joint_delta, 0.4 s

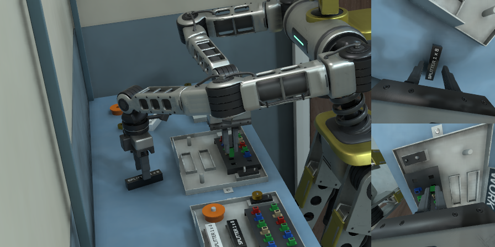R joints 85 18 -101 118 -100 81 11, 304 -14 57, 0 0 -100, 100 0 0, 12. L joints 85 -1 -101 47 -86 78 -119, 550 3 44, 0 0 -100, -23 97 0, 46. Torso joints 439. Base. Camera 579 1427 897, -10 -88 -46, -98 16 -10

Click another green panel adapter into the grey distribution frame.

R496501495497493496497496 B500500500
